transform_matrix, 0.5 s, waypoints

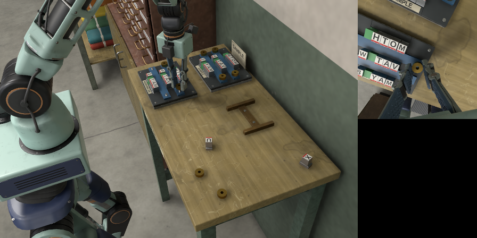R 439 196 923, -1 0 -100, 62 -78 -1, 24. Base. Camera 182 -706 1622, 19 71 -68, 94 -34 -9
matrix: 0.785 0.620 -0.010 0.439 0.620 -0.785 0.004 0.196 -0.006 -0.009 -1.000 0.923; gripper: 0.024
base: 0.000 0.000 0.000

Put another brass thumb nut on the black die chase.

matrix: 0.786 0.618 -0.010 0.439 0.618 -0.786 0.004 0.195 -0.006 -0.009 -1.000 0.919; gripper: 0.015
